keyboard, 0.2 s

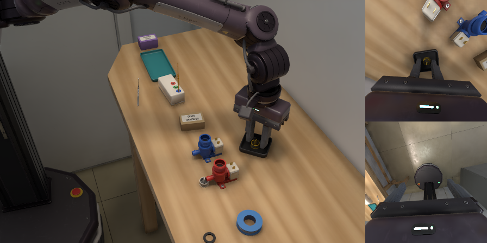R -506 427 519, 0 100 0, -97 0 -23, 110. L 158 681 672, 0 100 -1, -80 1 60, 26. Camera 709, -1 68 73, 100 2 0

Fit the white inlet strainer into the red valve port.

-
